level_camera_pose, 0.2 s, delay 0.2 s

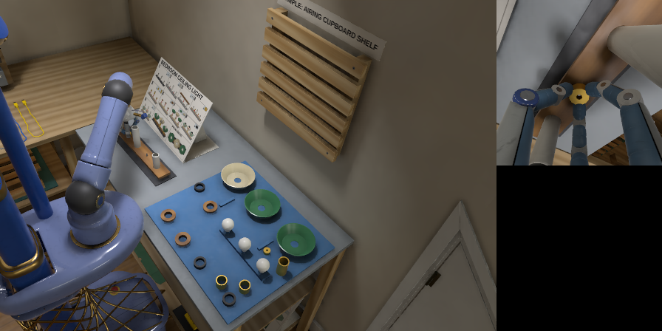R -439 1150 1331, 0 100 0, -70 0 -72, 19, tips 0 -18 146, 15 8 146, -15 9 146. Base. Camera 1200, 6 70 71, 100 -8 0
R390787583500600500430500428019t500500500i500500500m500500500 B500500500

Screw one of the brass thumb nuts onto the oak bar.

R390788583500600500402500519004t500517491i478487486m521486486
